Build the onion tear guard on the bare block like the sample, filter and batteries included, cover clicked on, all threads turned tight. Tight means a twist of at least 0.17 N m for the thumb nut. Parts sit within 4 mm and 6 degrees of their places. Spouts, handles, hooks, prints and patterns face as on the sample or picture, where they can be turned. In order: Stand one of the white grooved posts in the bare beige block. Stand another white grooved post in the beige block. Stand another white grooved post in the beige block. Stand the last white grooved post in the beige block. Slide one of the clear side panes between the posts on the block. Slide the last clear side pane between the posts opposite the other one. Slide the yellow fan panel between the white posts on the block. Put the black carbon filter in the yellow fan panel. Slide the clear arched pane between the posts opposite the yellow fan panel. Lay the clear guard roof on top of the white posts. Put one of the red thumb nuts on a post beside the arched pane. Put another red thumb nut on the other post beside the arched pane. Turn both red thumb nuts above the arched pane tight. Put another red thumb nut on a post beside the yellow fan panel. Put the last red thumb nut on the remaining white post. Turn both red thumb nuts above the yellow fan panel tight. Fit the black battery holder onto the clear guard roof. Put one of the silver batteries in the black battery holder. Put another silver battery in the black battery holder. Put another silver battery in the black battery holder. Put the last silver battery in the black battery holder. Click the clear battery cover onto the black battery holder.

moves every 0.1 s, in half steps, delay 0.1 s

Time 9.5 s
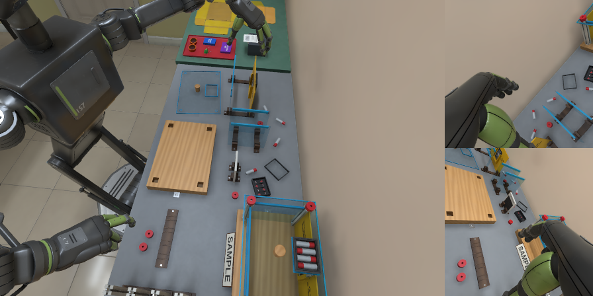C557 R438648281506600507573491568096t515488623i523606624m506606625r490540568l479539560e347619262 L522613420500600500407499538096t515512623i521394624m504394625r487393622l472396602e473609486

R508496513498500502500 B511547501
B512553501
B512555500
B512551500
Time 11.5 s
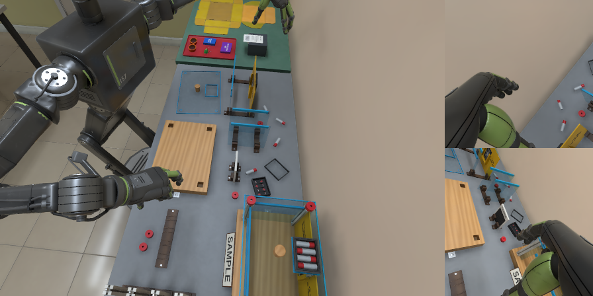C557 R463649308506600503578494562086t515496625i523595626m506598625r490540567l479539560e370619295 L544616454500600500411500545096t515512623i521394624m504394625r487393622l472396602e495610521

R521520418486534498500t500511500i501489500m500488500 L474528516498534498500
R522520414486534498500t500513500i500489500m500488500 L474528516498536498500
R522522414486534498500t500506500i500499500m500498500r500500499 L474526516496536499500
R522522414486534500500t501520498i499493499m500492498r500500498l500501498 L474528516496536499500
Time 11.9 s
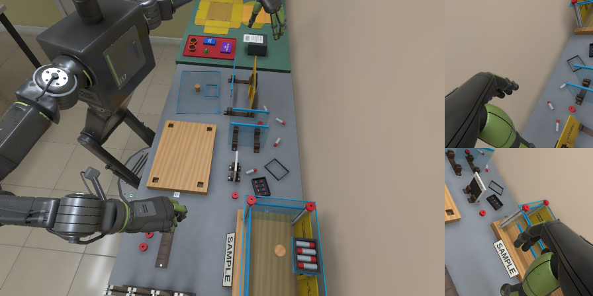C557 R468654289506599492591498541057t515510624i524581626m506584625r490540567l479539560e371620294 L539622457501600498425502566096t515512623i521394624m504394625r487393622l472396602e489614528

R522520416486534498500t500504500i500497500m500497500r500500499l500501500 L474528516498536498500
R524522416484534498500t501518497i499488498m500488498r500501498l500500499 L476528518498536498500
R524524416484536498500t499494501i500501500m501500501r500500501l500500501 L476528516498536498500
R525526418486534498500 L474528516498536498500
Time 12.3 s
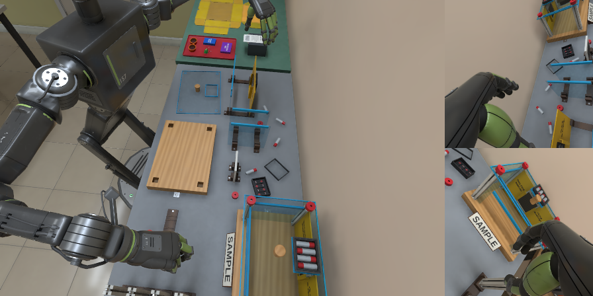C557 R473659270502598480598501517036t516524623i523574624m506576624r490540565l478539559e376623293 L534629460501600495445505584096t515512623i521394624m504394625r487393622l472396602e482616535

R521532422486532498500m500504501 L474528516498536498500
R517536433488528498500t500496500 L474528516498534498500
R512536456490520499500 L474530518498534498500
R507528479494512499500 L474532516498536498500
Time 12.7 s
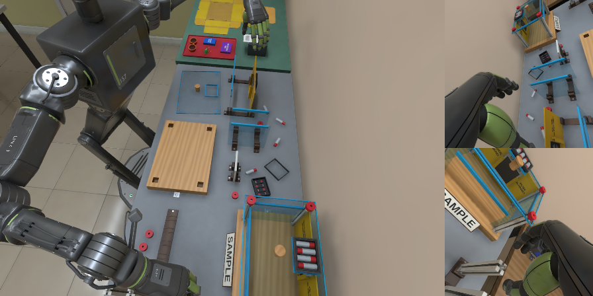C557 R477667254497596471600501495050t515515625i523579625m506579625r490540566l478539559e383627293 L529635463502600493469507595096t515512623i521394624m504394625r487393622l472396602e476617539

R501514494 L476536516498534498500
L480538515498530500500
L485536510500520500500
L491528505500512500500
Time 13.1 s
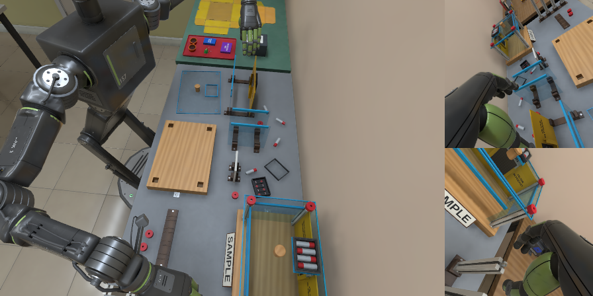C557 R478670252497595470600501492050t515514624i523579625m506579625r490540566l478539559e384628293 L525642465501600492490508599096t515512623i521394624m504394625r487393622l472396602e472618541

L494516503
hold
hold
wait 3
L498496502
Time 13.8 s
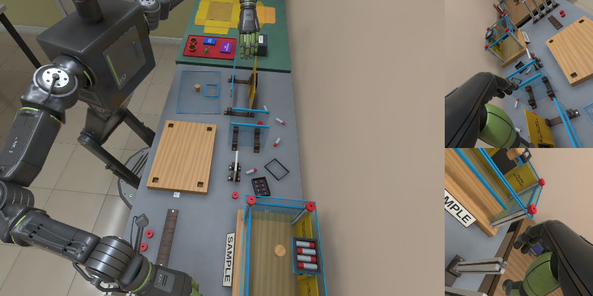C557 R478670252497595469600501492050t515514624i523579625m506579625r490540566l478539559e384628293 L524646466500600492495508600096t515512623i521394624m504394625r487393622l472396602e471618542

hold
hold
hold
R498514502t500506500i500495500m500495500
R498530502
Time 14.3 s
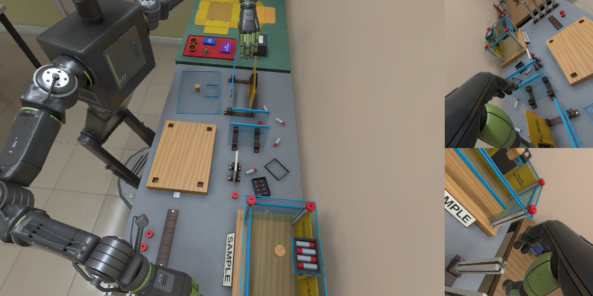C557 R478670252497595469600501492050t515514624i523579625m506579625r490540566l478539559e384628293 L524646466500600492495508600096t515512623i521394624m504394625r487393622l472396602e471618542

R496544503500500502500i500495500m500495500
R496548501t500504500i500496500m500495500
R498546500t500504500i500496500m500495500e502502500
R498536502t500504500i500496500m500495500e502500500
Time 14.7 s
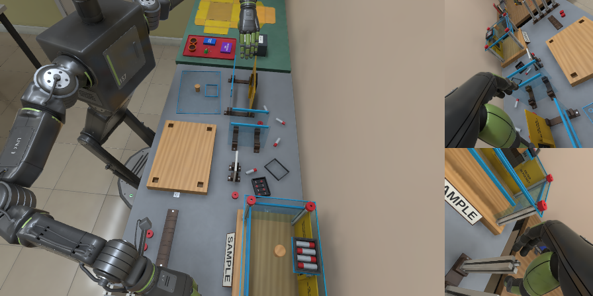C557 R477678253496595470600501492038t515520624i523573625m506573625r490540566l478539559e384630293 L524646466500600492495508600096t515512623i521394624m504394625r487393622l472396602e471618542

R498520500t500504500i500496500m500495500e498506502
R498512502t500505500i500496500m500495500
Rt500505500i500496500m500495500
R498500502t500505500i500496500m500495500
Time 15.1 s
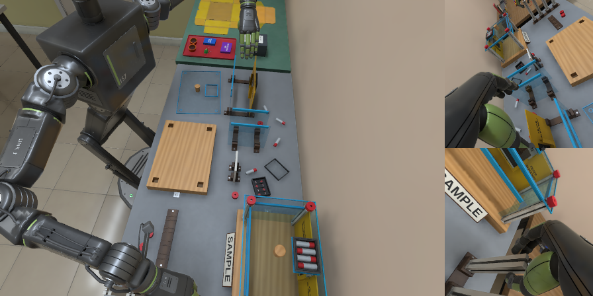C557 R477684252496595470600501492028t515525625i523569625m506567625r490540566l478539559e384631293 L524646466500600492495508600096t515512623i521394624m504394625r487393622l472396602e471618542

Rt500505500i500496500m500495500
Rt500502500i500496500m500498500
Rt500499500i500496500m500501500
Rt500506499i500499500m500497499
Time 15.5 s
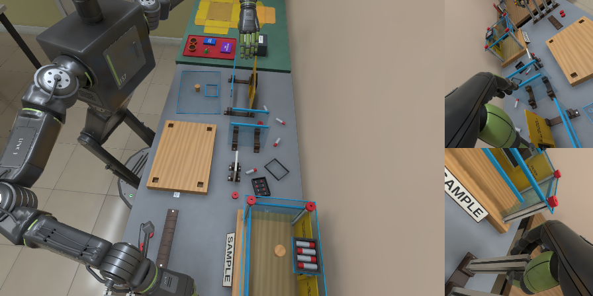C557 R477685253496595469600501492019t515529625i523564625m506563626r490540566l478539559e384631293 L524646466500600492495508600096t515512623i521394624m504394625r487393622l472396602e471618542

Rt501514496i500497498m500493497r500501498l501500498
Rt502521493i499493497m500490496r500500497
Rt502521493i499491497m500490496l501500497
Rr500500497
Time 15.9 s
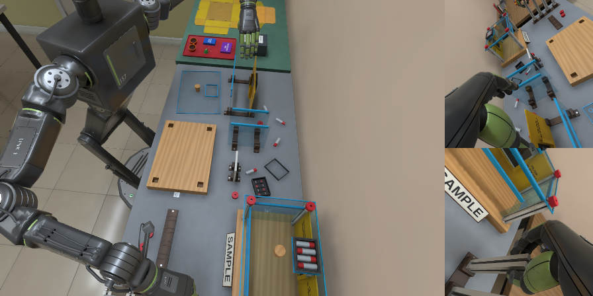C557 R477685253496595470600501492017t515531624i524563625m506562625r490540564l479539558e384631293 L524646466500600492495508600096t515512623i521394624m504394625r487393622l472396602e471618542

Rr500500497l500500498
Rr500500497l500500498
R498494500m499489495r500500497l500500498
R498474500
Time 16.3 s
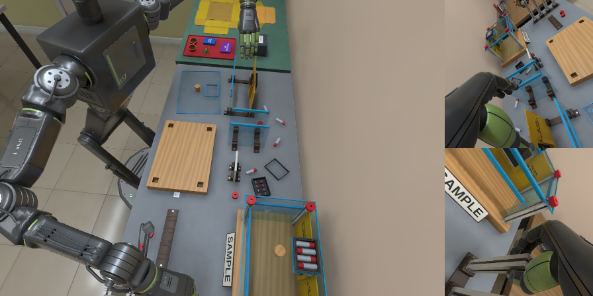C557 R477685253496595470600501492016t515531624i524563625m507562625r490540561l479539556e384631293 L524646466500600492495508600096t515512623i521394624m504394625r487393622l472396602e471618542

R498452502r500501497l500501498
R500442512500496500500
R502446526500490500500
R506458558502482500500r499501499l500501498
